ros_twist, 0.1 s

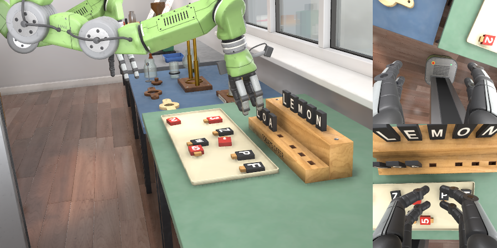R 532 -392 130, 21 -1 -98, -20 -98 -3, 19, tips 18 -18 147, 18 18 147, -18 18 147, -18 -18 146. L 346 169 147, 6 -5 -100, 10 -99 5, 126, tips 18 74 147, 18 -74 147, -18 -74 147, -18 74 147. Base. Camera -14 -1406 460, 33 89 -31, 93 -36 -8

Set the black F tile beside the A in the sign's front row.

right_twist: {linear: {x: -0.082, y: -0.180, z: -0.073}, angular: {x: 0.26, y: 0.86, z: -0.07}}
right_gripper: {position: 0.015}
right_thumb: {thumb_x: 0.000, thumb_y: 0.024, thumb_z: -0.010}
right_index: {index_x: 0.000, index_y: -0.035, index_z: -0.010}
right_middle: {middle_x: 0.000, middle_y: -0.036, middle_z: -0.010}
right_ring: {ring_x: 0.000, ring_y: 0.036, ring_z: -0.010}
left_twist: {linear: {x: 0.002, y: -0.004, z: 0.000}, angular: {x: 0.00, y: 0.00, z: 0.00}}
left_gripper: {position: 0.126}
left_thumb: {thumb_x: 0.000, thumb_y: 0.000, thumb_z: 0.000}
left_index: {index_x: 0.000, index_y: 0.000, index_z: 0.000}
left_middle: {middle_x: 0.000, middle_y: 0.000, middle_z: 0.000}
left_ring: {ring_x: 0.000, ring_y: 0.000, ring_z: 0.000}
cmd_vel: {linear: {x: 0.000, y: 0.000}, angular: {z: 0.00}}
